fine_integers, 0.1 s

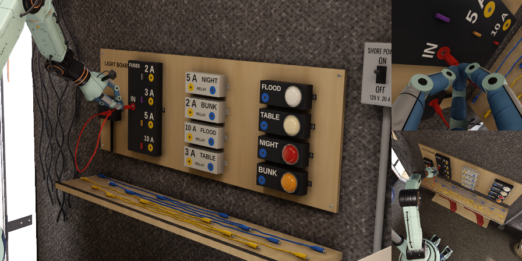R 547 408 297, 81 9 -58, -57 -7 -82, 0, tips 0 -2 147, 7 4 149, -3 6 148. Base. Camera -320 -1475 583, 52 84 -18, 85 -52 2
54722,40816,29656,-17265,15306,-8007,0,0,-245,14714,650,366,14859,-327,592,14842,0,0,0

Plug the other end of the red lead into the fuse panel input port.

55273,40949,29758,-17256,15298,-8011,7281,0,3818,10780,-4035,-2362,8579,4159,-2425,8493,10,-1,-3
